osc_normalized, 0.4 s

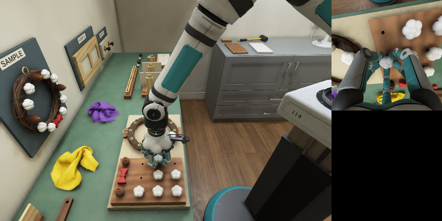R 523 -240 82, 0 0 -100, 100 10 0, 30, tips 0 -23 146, 21 -7 146, 14 18 146, -14 19 146, -22 -7 146. Base. Camera 657 154 649, -31 -72 -62, -92 40 -1

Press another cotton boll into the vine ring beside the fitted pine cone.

[0.079, -0.226, 0.340, 0.000, 0.000, 0.000, 0.81, 0.000, 0.007, -0.004, -0.007, 0.004, -0.007, 0.000, 0.000, 0.000, 0.004, -0.009, -0.008, 0.011, 0.004, -0.006, 0.000, 0.000, 0.000]
